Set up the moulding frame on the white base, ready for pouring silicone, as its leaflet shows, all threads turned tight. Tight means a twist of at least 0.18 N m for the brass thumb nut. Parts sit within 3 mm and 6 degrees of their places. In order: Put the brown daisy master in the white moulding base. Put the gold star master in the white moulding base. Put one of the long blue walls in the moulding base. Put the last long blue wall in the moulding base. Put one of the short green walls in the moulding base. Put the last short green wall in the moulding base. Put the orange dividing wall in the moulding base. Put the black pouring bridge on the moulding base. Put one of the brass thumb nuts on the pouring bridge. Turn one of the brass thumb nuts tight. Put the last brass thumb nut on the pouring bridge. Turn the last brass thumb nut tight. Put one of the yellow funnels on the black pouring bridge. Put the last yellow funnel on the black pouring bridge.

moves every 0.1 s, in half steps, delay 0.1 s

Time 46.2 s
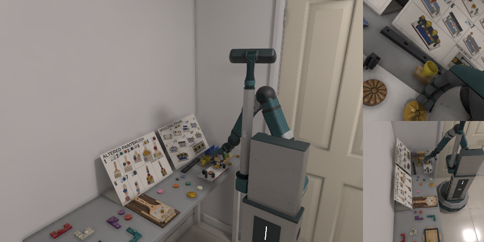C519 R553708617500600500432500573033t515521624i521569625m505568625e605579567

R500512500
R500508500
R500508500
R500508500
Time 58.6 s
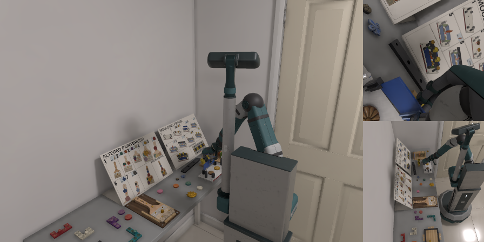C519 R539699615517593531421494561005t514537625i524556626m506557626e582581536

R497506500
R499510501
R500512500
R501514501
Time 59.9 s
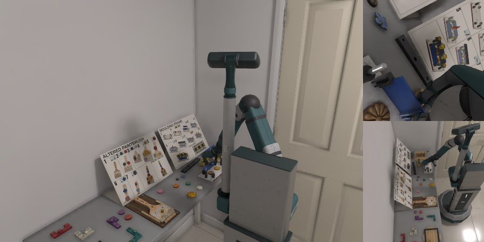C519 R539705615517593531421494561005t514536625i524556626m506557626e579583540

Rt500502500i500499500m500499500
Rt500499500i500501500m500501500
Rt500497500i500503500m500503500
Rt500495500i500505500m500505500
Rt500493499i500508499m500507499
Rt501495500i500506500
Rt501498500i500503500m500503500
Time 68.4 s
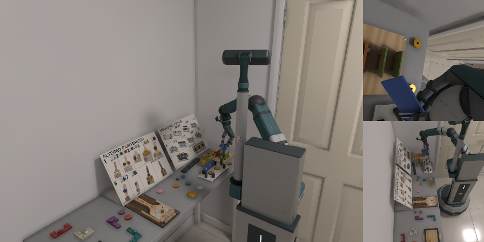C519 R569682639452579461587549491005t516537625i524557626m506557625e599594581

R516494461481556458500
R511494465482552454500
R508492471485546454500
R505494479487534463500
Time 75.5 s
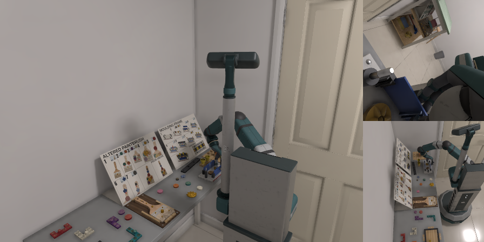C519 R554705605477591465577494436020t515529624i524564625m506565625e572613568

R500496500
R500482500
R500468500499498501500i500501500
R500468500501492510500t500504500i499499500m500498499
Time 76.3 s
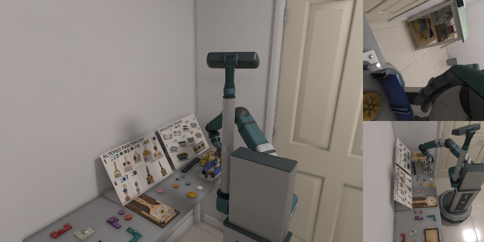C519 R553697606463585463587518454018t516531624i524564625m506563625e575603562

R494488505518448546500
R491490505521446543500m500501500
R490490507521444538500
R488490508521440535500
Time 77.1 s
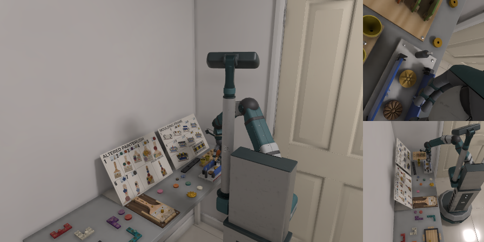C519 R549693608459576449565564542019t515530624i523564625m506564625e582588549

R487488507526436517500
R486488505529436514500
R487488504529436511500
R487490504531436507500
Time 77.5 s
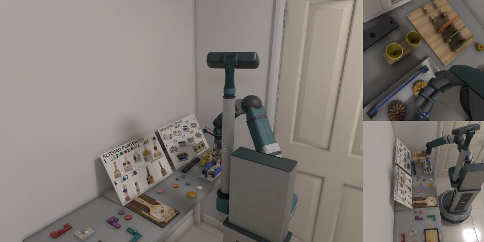C519 R547690609476583449528556578019t515530624i523564625m506564625e583584542

R487490504531436504500
R486488502533436500500
R486488499534438499500
R486488499534438496500
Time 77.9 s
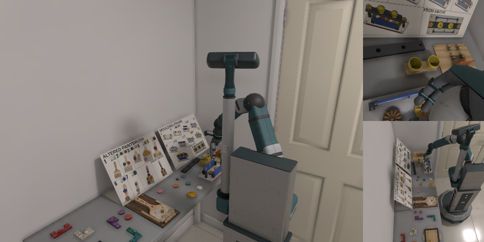C519 R545689611496593464485535592019t515530624i523563625m506564625e584580536

R486490499537438493500
R486490497539440492500
R487492495539442489500
R490492495539444486500
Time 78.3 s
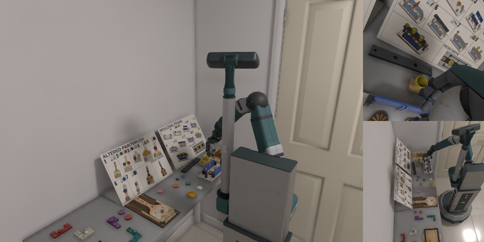C519 R543687611513599494446512583019t515530624i523563625m506564625e586577530

R490494495540446485500
R492496494533458486500
R494498497525470488500
R496500498513484493500
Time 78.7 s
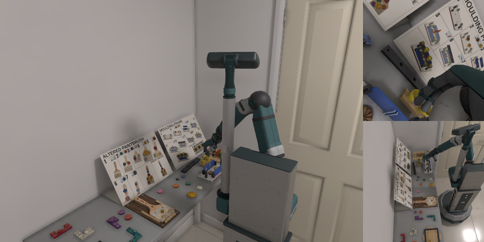C519 R541685612520595524422501563019t515530624i523563625m506564625e586576526

R499500499
hold
hold
hold
B507500500
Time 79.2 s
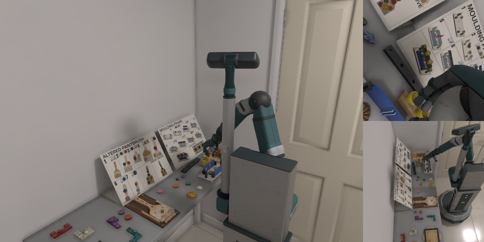C519 R541685612521594526421500561019t515530624i523563625m506564625e587576525

B520500500
B534500500
B546500499
B554500499
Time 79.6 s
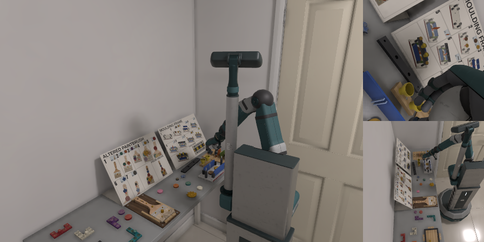C519 R550685622521594526421500562019t515530624i523563625m506564625e595576536

B559500500
B561500500
B560500499
B554500499
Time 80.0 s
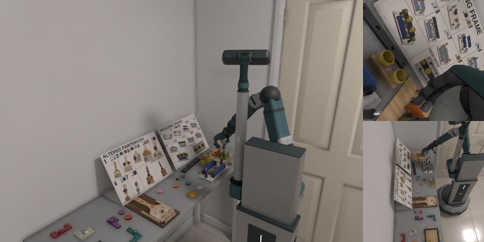C519 R566685643521594526421500562019t515530624i523563625m506564625e611576556

B545500500
B533500500
B519500500
hold
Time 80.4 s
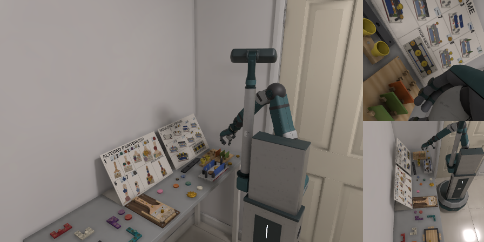C519 R575686655520594526421500562019t515530624i523563625m506564625e620576568

hold
hold
R501500501
hold
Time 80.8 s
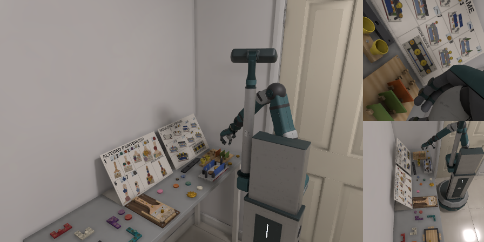C519 R575685655521594526421500562019t515530624i523563625m506564625e620576568

hold
hold
hold
R503522503
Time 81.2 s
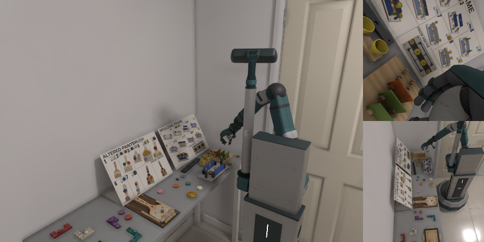C519 R575685655521594526421500562019t515530624i523563625m506564625e620576568

R504546507
R504554507501500499500
R504546504
R503526500
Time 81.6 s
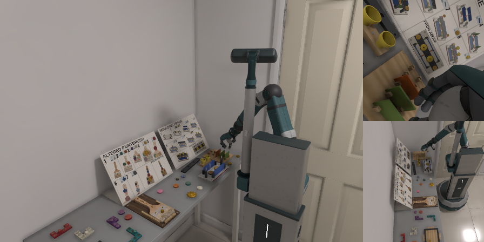C519 R576696656521594526421500562019t515530624i523563625m506564625e617579575

R500508500
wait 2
R500500500
hold
R500508500
R499522499
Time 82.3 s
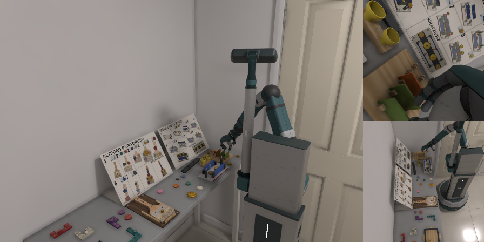C519 R576697656521594527421500562019t515530624i523563625m506564625e616580576

R499530499
R500530500
R500526500
R500520500
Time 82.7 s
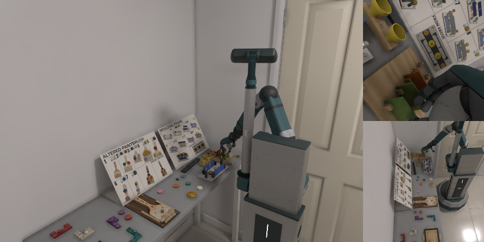C519 R576703656521594526421500562019t515530624i523563625m506564625e614582580

R500514500t500504500i500496500m500496500
R500508500
R500506500t500504500i500496500m500496500
R500502500t500504500i500496500m500496500
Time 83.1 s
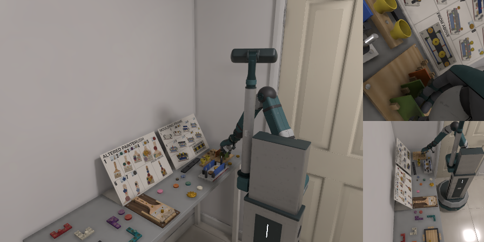C519 R576706656521594527421500562012t516533624i523560625m506560625e613583582

Rt500504500i500496500m500496500
Rt499504500i500496500m500496500
Rt499504500i500496500m500496500
Rt500504500i500496500m500496500
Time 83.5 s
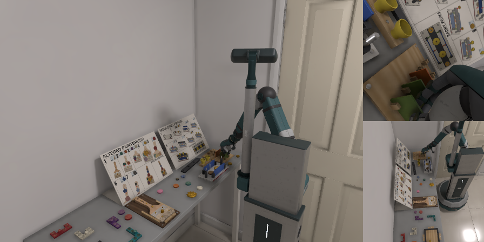C519 R576706656521594527421500562003t515537624i523556625m506556625e613583582

Rt500499500i500495500m501500500
R500496500t500504498i500499499m500499499
R500482500t501508497i499498498m500498498
R500464497500498500500
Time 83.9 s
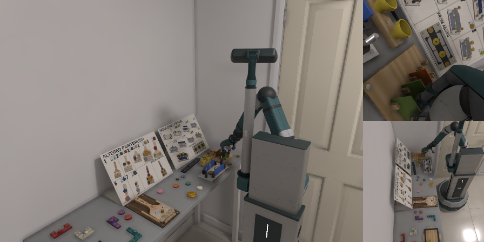C519 R575705656521594527421500562002t515537625i524553626m507554625e613583582

R495452488500492494500m500497499
R488446481499482487500
R480436469500468479500
R473428459501456472500
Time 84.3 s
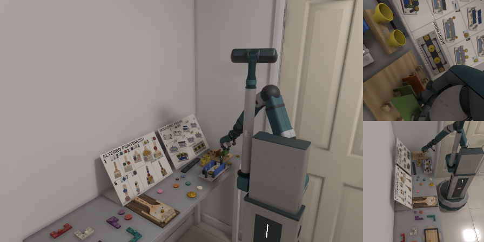C519 R574694653525593529416506554000t515539624i524555625m507554625e617577571

R470436449500448467500
R467454443500442465500
R464474443501440466500
R466490442500440467500
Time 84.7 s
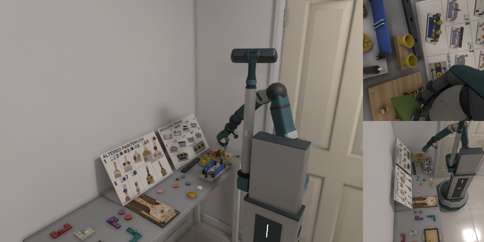C519 R568682643532585542405527517000t515539624i524555625m507554625e619574562

R466498442500440470500
R464502440500438470500
R467502441501436472500
R469504442501436475500
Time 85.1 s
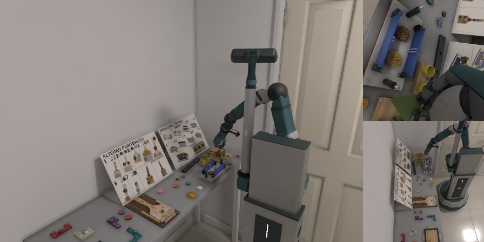C519 R561681631528578557416548475000t515539624i524555625m507554625e618574559

R471516448500442476500
R475532455500448479500
R482552465499456482500
R488562475499468487500
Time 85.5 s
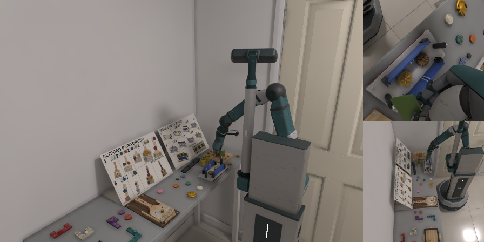C519 R555686622514573566442561445000t515539624i524555625m507554625e613575560

R492558485499482493500
R496544493
R500524497500498500500t500506498
hold
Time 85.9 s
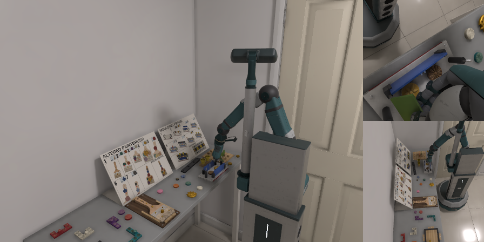C519 R554697619510573567452563439000t515539624i524555625m507554625e608577564

hold
hold
R497502497500496500500
R497504497500490497500
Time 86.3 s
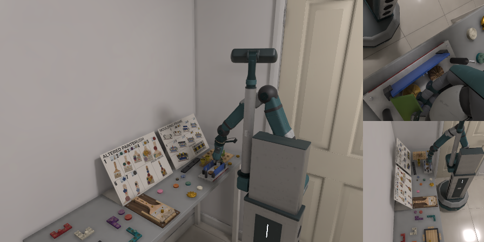C519 R554697619509573568453563439000t515539624i524555625m507554625e608577564

R499508499
R499512499t500504499
R499512499t500501500i500499500m500499500
R500510500t500499500i500501500m500501500
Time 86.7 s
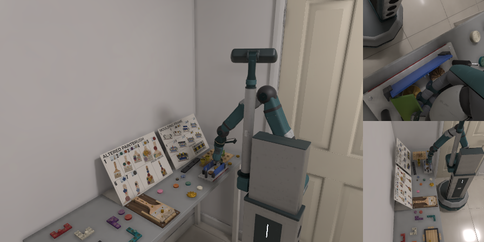C519 R553699619508573568456564437001t515539624i524554625m507554625e606578565

Rt500497500i500503500m500504500
R501500501t500497500i500504500m500504500
R501498501t500497500m500503500
R503496503t500499500m500503500
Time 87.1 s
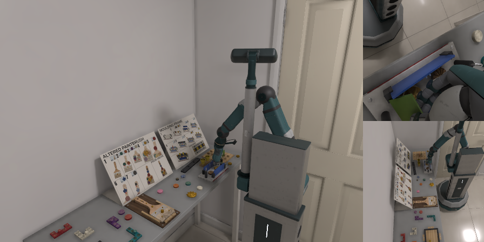C519 R553700619508573568456564437008t515536624i524558625m507558625e606578565

R507494507t500499500i500501500
R509492510501500499500t500499500i500501500
R511494512
R509498510
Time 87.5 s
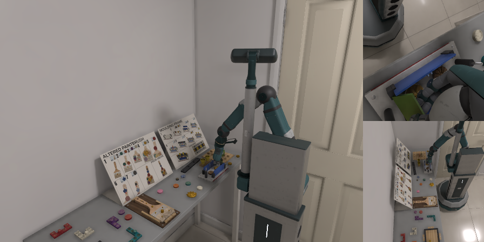C519 R555699621508573568456564437011t515534624i524559625m507560625e607578565

R508500509t500499500
R508502509
R507504507
R505508509
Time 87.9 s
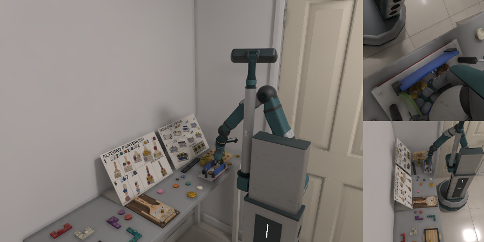C519 R556699622508572569456565437012t515533624i524560625m507560625e607578566

R504510507501500501500i500501500
R504512504
hold
hold
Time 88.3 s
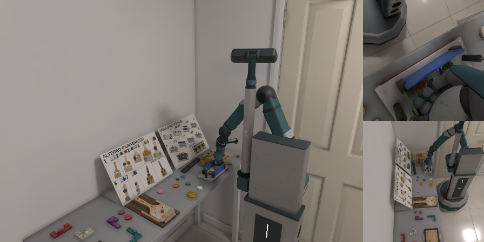C519 R557701624508572569456565438012t515533624i524561625m507560625e607579567

R500500500
hold
Rt500499500m500501500
Ri500501500
R500496500t500497500i500503500m500503500
R500480500
R501462501500504500500
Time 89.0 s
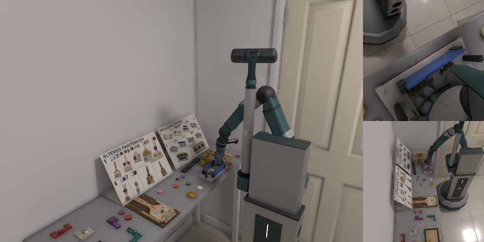C519 R557700624508572569456565438017t515531624i524563625m507563625e607578566

R504446510500516506500
R505440520500532511500
R507450534501548518500
R511468547499558523500
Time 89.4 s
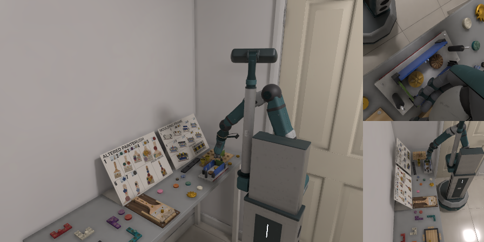C519 R558688628517573566438560450018t515530624i524564625m507563625e613575562

R513484556499564525500
R516494562499568528500
R519498562499568531500
R520498563497566532500
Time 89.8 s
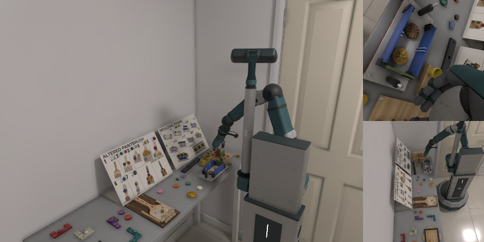C519 R562687640531579552411544487019t515530624i524564625m507563625e614576566

R520498563499566534500
R520502563498566537500
R521512562498564537500
R523520560500560538500
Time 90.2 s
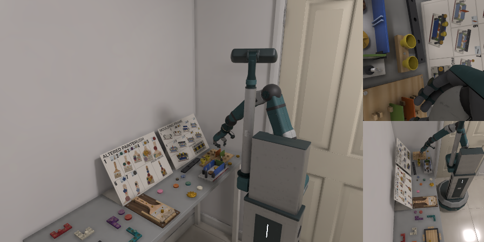C519 R566688652531589534408519533019t515530624i524564625m507563625e615578571

R522526553500554535500
R517528542500544530500
R510532526501526518500
R505532512501510507500
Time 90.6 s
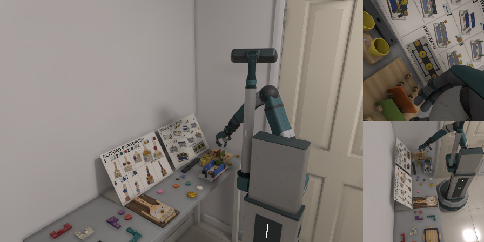C519 R568694661520595525421501561019t515530624i524564625m507563625e614581578

R503520503
R503508500
R501500499500500500500
hold
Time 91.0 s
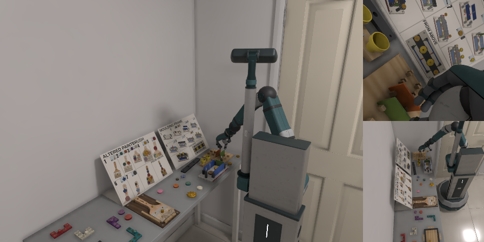C519 R569697661520595525421500562019t515530624i524564625m507563625e613582580

R500502500
R500514500
R500528500
R499532499499502501500
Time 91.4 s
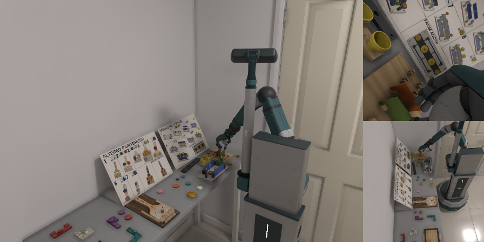C519 R569700661520595525421500562019t515530624i524564625m507563625e612583582

R499528499
R500522500500500500500
R500518500t500505500i500496500m500495500
R500512500
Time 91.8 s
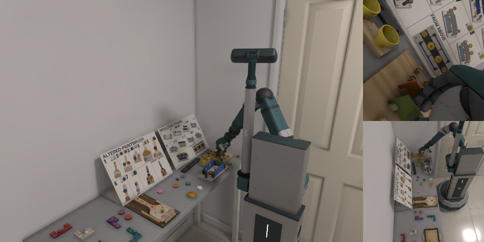C519 R568705662520595524422500562017t515531624i524563625m507562625e610586585

Rt500505500i500495500m500495500
R501502499t500504500i500495500m499495500
Rt500504500i500495500m500495500
R500500500t500504500i500495500m500495500
